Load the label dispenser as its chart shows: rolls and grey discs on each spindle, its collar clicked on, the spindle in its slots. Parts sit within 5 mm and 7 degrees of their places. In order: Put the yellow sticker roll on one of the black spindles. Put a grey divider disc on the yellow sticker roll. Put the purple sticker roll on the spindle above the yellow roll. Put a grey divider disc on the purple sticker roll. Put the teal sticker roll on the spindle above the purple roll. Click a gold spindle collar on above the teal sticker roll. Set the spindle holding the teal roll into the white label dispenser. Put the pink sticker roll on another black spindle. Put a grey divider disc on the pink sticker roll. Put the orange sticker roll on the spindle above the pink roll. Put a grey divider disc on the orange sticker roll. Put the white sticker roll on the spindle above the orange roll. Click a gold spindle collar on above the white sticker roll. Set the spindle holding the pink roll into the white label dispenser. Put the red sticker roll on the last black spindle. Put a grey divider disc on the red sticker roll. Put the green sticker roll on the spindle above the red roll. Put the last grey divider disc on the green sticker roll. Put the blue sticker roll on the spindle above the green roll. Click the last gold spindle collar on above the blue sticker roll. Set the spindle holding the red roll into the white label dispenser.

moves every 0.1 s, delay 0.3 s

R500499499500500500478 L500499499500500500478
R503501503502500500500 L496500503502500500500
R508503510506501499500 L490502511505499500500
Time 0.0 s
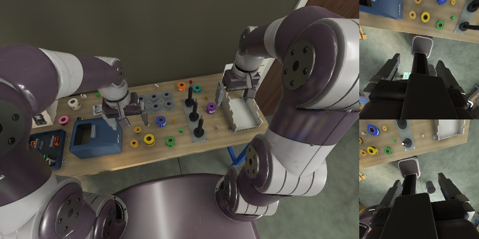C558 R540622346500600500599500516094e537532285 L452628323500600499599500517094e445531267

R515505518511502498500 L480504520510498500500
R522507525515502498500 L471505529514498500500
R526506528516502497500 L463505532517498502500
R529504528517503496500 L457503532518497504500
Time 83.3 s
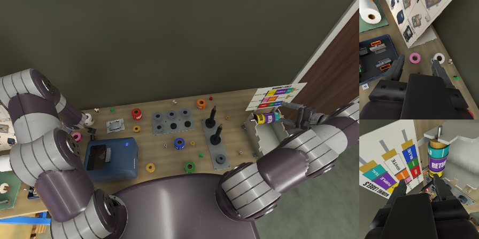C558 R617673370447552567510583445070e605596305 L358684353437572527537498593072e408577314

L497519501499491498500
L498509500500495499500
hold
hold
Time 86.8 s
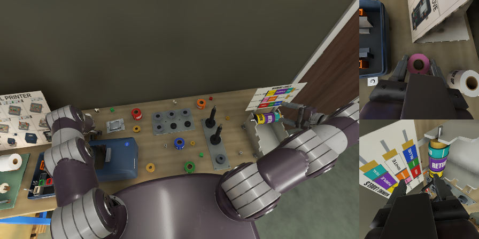C558 R617673370447551567510583445070e605596305 L346721356435575506510500600054e403619320

L508468500500509500500
L515459500500513500500
L522456500500516500500
L528459500500518500500
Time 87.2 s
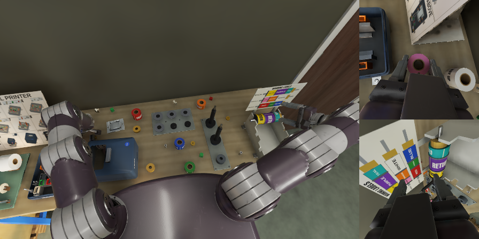C558 R618673370447551567510583445070e605596305 L347716356435575510515500599054e403614320

L534463500500519500500
L539467500499519500500
L543471500499518499500
L546474501500518499500
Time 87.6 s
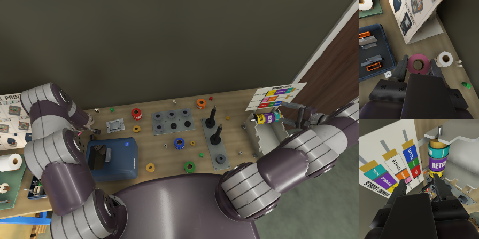C558 R617673370447551567510583445070e605596305 L358697357439575526539500592054e405592319

L548476501500519500500
Re499500500 L549479500500519500500e521475496
L550481500500519500500
L551483501500519499500
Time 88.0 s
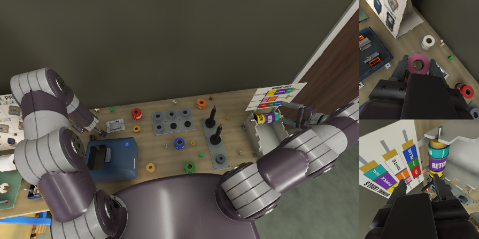C558 R617673370447551567510583445070e605596305 L377685358449575542563500578054e414576315

L552485500500519499500
L552485499500520500500
L553486499500520500500
L553488499500519499500
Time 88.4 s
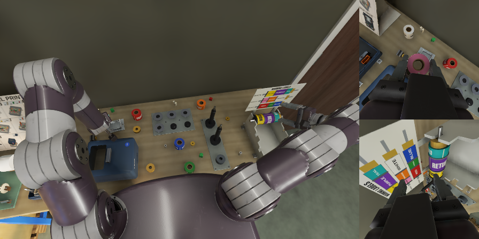C558 R617674370447551567510583445070e605597305 L397679358461575552580500560054e424567313

L553489499500519499500
L554489499500519499500
L555490499501519499500
L555491498501520500500
